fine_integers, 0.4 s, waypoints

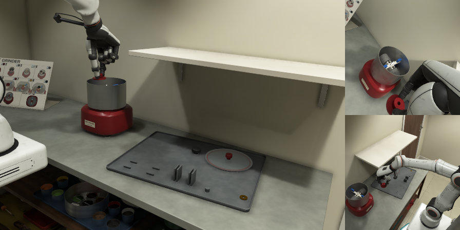R 529 24 1132, 0 -4 -100, 92 39 -2, 13, tips 22 42 177, 22 90 178, 10 63 89, -14 60 80, -31 59 72. Base. Camera -279 -826 1355, 81 49 -32, 54 -84 5
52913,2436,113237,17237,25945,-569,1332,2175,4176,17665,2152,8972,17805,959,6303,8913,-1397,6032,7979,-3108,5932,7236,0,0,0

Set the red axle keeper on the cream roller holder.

65120,12925,109563,16987,26331,-205,0,2240,5162,17430,2283,7999,17525,956,6307,8906,-1415,6061,7959,-3050,5932,7222,-13,-4,1
